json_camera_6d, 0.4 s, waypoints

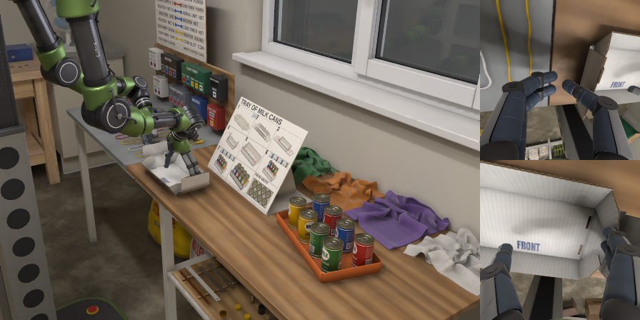R -207 43 1800, 4 89 46, 75 28 -60, 126, tips 0 -83 141, 12 72 147, -12 72 147. L -349 -61 1995, 11 97 24, 56 14 -82, 7, tips 0 12 142, 12 -12 144, -12 -13 144. Base. Camera 1638, 1 -91 -41
{"right": {"position": [-0.207, 0.043, 1.800], "rotation": [0.656, -0.373, 0.656, 0.753, 0.276, -0.597], "gripper": 0.126, "thumb": [0.000, -0.083, 0.141], "index": [0.012, 0.072, 0.147], "middle": [-0.012, 0.072, 0.147]}, "left": {"position": [-0.349, -0.061, 1.995], "rotation": [0.823, -0.221, 0.523, 0.557, 0.137, -0.819], "gripper": 0.007, "thumb": [0.000, 0.012, 0.142], "index": [0.012, -0.012, 0.144], "middle": [-0.012, -0.013, 0.144]}, "base": [0.000, 0.000, 0.000]}

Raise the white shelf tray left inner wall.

{"right": {"position": [-0.207, 0.030, 1.808], "rotation": [-0.116, -0.712, 0.693, 0.992, -0.047, 0.117], "gripper": 0.126, "thumb": [0.000, -0.075, 0.145], "index": [0.012, 0.073, 0.147], "middle": [-0.012, 0.074, 0.146]}, "left": {"position": [-0.348, -0.060, 1.995], "rotation": [0.823, -0.220, 0.524, 0.558, 0.138, -0.818], "gripper": 0.024, "thumb": [0.000, 0.022, 0.145], "index": [0.012, -0.020, 0.147], "middle": [-0.012, -0.021, 0.147]}, "base": [0.000, 0.000, 0.000]}
